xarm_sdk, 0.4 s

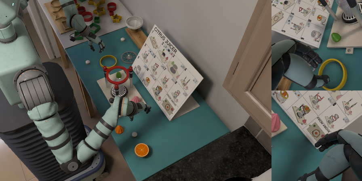R 393 -317 932, 1 0 -100, 99 10 1, 68, tips 13 -1 105, 18 79 105, 3 79 105. L 391 163 931, 0 0 -100, -77 64 0, 26, tips 12 -20 104, 18 -59 105, 3 -59 105. Base. Camera 79 -875 1999, 28 52 -81, 88 -48 -1
right.set_servo_cartesian([393.4, -317.1, 931.8, 179.6, -0.1, 95.9])
right.set_gripper_position(718)
right.move_thumb(13.1, -1.4, 104.6)
right.move_index(18.1, 79.3, 105.2)
right.move_middle(3.2, 79.3, 105.0)
left.set_servo_cartesian([391.0, 163.3, 931.5, -180.0, -0.2, -129.9])
left.set_gripper_position(273)
left.move_thumb(12.5, -20.1, 104.1)
left.move_index(18.0, -58.5, 105.2)
left.move_middle(3.5, -58.7, 104.9)
base.move(0.0, 0.0, 0.0)

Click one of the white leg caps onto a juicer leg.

right.set_servo_cartesian([393.0, -317.9, 931.5, 179.6, -0.2, 95.9])
right.set_gripper_position(719)
right.move_thumb(13.1, -1.8, 104.5)
right.move_index(18.1, 79.5, 105.2)
right.move_middle(3.3, 79.2, 105.0)
left.set_servo_cartesian([390.9, 162.6, 931.7, -180.0, -0.1, -129.8])
left.set_gripper_position(274)
left.move_thumb(12.9, -19.4, 104.1)
left.move_index(18.0, -59.0, 105.3)
left.move_middle(3.5, -58.6, 104.8)
base.move(-14.5, -0.6, -0.1)
